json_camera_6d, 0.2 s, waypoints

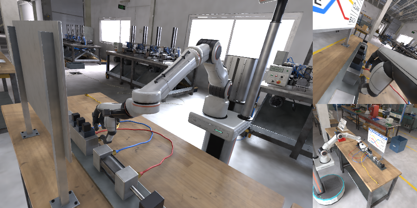R -232 126 682, -42 83 38, -59 -56 58, 19, tips 24 38 154, 24 96 157, 9 62 105, -14 58 91, -30 56 84. Base. Camera 445, 11 -93 -35
{"arm": {"position": [-0.232, 0.126, 0.682], "rotation": [-0.691, -0.012, -0.723, -0.592, -0.564, 0.575], "gripper": 0.019, "thumb": [0.024, 0.038, 0.154], "index": [0.024, 0.096, 0.157], "middle": [0.009, 0.062, 0.105], "ring": [-0.014, 0.058, 0.091], "little": [-0.030, 0.056, 0.084]}, "base": [0.000, 0.000, 0.000]}

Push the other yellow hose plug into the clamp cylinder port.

{"arm": {"position": [-0.218, 0.100, 0.684], "rotation": [-0.691, -0.012, -0.722, -0.592, -0.564, 0.576], "gripper": 0.020, "thumb": [0.024, 0.038, 0.154], "index": [0.024, 0.096, 0.157], "middle": [0.008, 0.062, 0.105], "ring": [-0.014, 0.058, 0.094], "little": [-0.030, 0.056, 0.084]}, "base": [0.000, 0.000, 0.000]}
